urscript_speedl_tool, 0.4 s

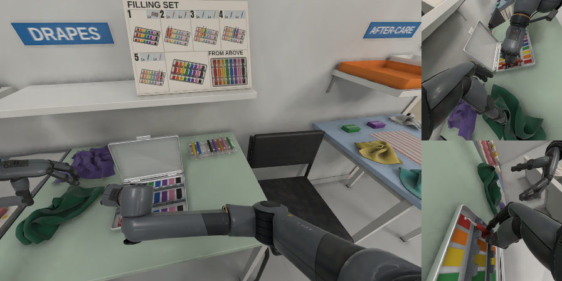R -314 513 306, -12 86 49, -98 -18 7, 1, tips 16 34 124, 25 59 126, 6 45 64, -14 43 56. L -484 412 277, 1 100 -1, -73 0 -69, 94, tips 17 9 123, 29 -102 125, 6 -102 125, -18 -102 121. Base. Head -8 38. Camera 1323, 0 62 79, 100 0 0

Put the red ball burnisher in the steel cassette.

speedl(in_tool([0.001, 0.001, -0.001, 0.00, 0.00, 0.00]), a=5) # right
rq_move(237) # right
set_thumb([0.001, -0.007, 0.000]) # right
set_index([0.002, 0.009, -0.002]) # right
set_middle([0.000, -0.004, 0.018]) # right
set_ring([0.000, -0.005, 0.017]) # right
speedl(in_tool([0.000, 0.000, 0.000, 0.00, 0.00, 0.00]), a=5) # left
rq_move(5) # left
set_thumb([0.000, 0.000, 0.000]) # left
set_index([0.000, 0.000, 0.000]) # left
set_middle([0.000, 0.000, 0.000]) # left
set_ring([0.000, 0.000, 0.000]) # left
set_base([0.000, 0.000, 0.000])
set_head([0.00, 0.00])
